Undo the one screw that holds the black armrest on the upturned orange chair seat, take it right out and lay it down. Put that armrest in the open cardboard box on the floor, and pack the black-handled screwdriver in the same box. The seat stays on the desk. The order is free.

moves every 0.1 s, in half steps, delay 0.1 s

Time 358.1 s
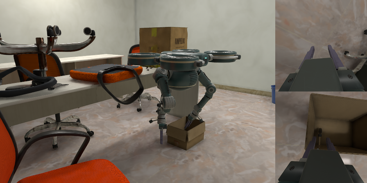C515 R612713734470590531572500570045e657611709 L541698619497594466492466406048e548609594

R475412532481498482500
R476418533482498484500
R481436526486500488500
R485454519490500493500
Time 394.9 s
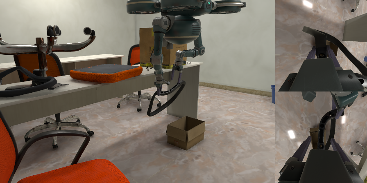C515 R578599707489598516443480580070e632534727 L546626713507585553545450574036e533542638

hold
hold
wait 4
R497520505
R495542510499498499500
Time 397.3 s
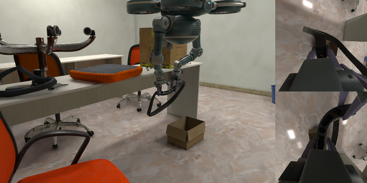C515 R576620712490598515442482579032e627537725 L546626713507585553545450574036e533542638

R500500500500500500500
hold
hold
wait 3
L501500501500500500524
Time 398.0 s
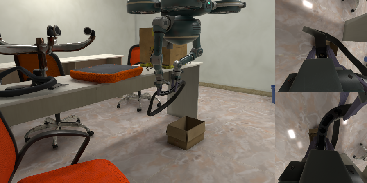C515 R576620711490598515441482579029e627537725 L546626713507585553545450574036e533542638

hold
hold
hold
hold
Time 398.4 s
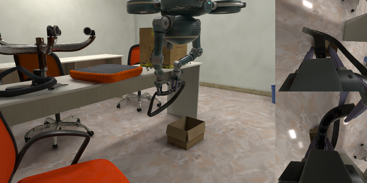C515 R576621711491599513441484579029e626537726 L546626713507585553545450574058e533542638

hold
L500498497
L498482489
L496462474
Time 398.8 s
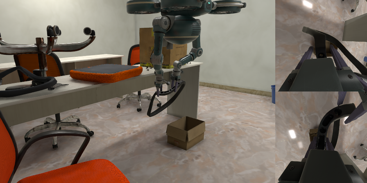C515 R576621711491599514441484579029e626537725 L546625712507585553545450574060e533542636

L497448449
L501444426
L506460411
L509476408
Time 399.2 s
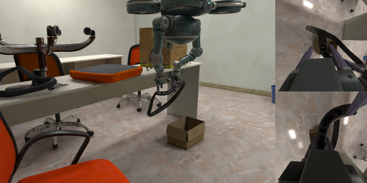C515 R576621711491599513441484579029e626537726 L546615699507585553545450574060e531538620

L510490424
L507494445e495478456
L503498473e493488480
Le496496493
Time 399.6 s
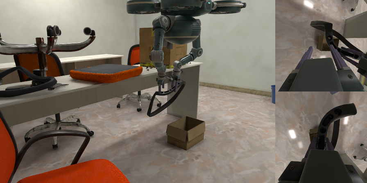C515 R576621711491599514441484579029e626537725 L548613687507585553545450574060e530534610

hold
hold
L500500500
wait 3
L497500500
hold
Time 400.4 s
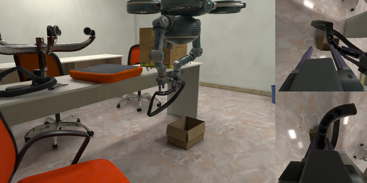C515 R576621711491599514441484579029e626537726 L548614687507585553545450574060e530534610

hold
hold
R516496509
R539496516505498503500
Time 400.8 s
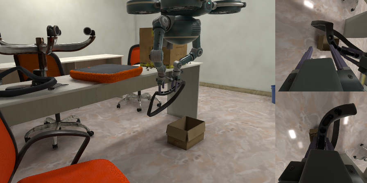C515 R576621711491599514441484579029e627536726 L547613687507585553545450574060e530534610

R564498526507498505500
R574498528507496505500
R578498530505496503500
R576496531507496505500
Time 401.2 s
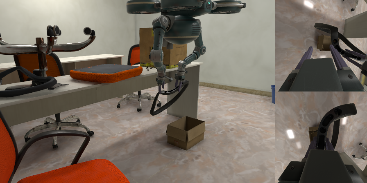C515 R588620716487598515440480578029e638530730 L547614687507585553545450574060e530534610

R579496531507498505500
R578496530507498505500
R576498531505496503500
R578498533507496505500
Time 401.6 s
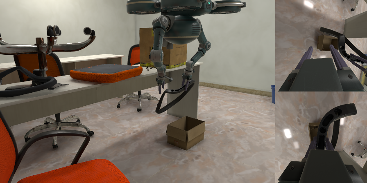C515 R604620722483597517439476576029e648522733 L547613687507585553545450574060e530534610

R579498531508496503500e531462510
R579498531508496503500
R578498530505496503500
R578496533507498505500
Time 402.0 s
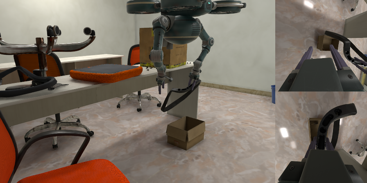C515 R619620728480596519437472573029e654514734 L547613687507585553545450574060e530534610

R578496533508498503500
R578496533508496503500
R578498533507496505500
R575496530507496505500
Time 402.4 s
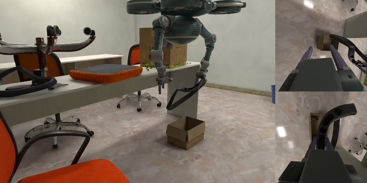C515 R635620734476595521436468570029e658509733 L547613687507585553545450574060e530534610

R561496523
R543496518505498503500
R523498511
hold
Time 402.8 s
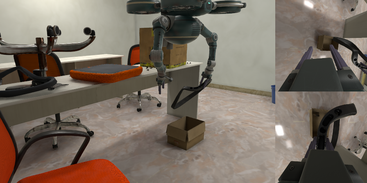C515 R646620738474594522436466569029e659509732 L547613687507585553545450574060e530534610

hold
hold
hold
hold
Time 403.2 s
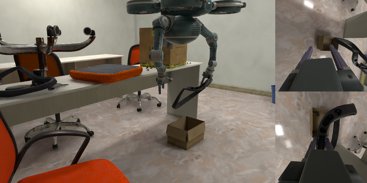C515 R647620738475594522436466569029e659509732 L547613687507585553545450574060e530534610

hold
R498494504
hold
R498494504
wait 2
